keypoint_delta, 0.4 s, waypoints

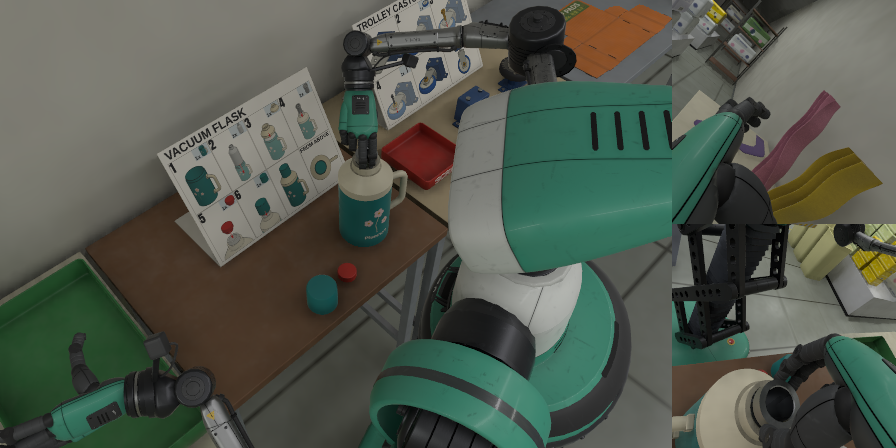R 51 875 883, 1 100 -1, 0 -1 -100, 40, tips 16 19 124, 23 74 125, 6 74 125, -10 43 56, -22 42 51. L -420 726 317, -89 3 45, 45 15 88, 96, tips 15 37 106, 21 -129 107, 4 -130 108, -12 -131 105, -31 -125 83. Base. Camera 1130, -1 78 62, 100 2 0

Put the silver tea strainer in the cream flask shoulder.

R500506500500501496500501505t500500500i500501500m500500500r500499501l501500500 L500500500t500500500i500500500m500500500r500501501l500500500 B500500500
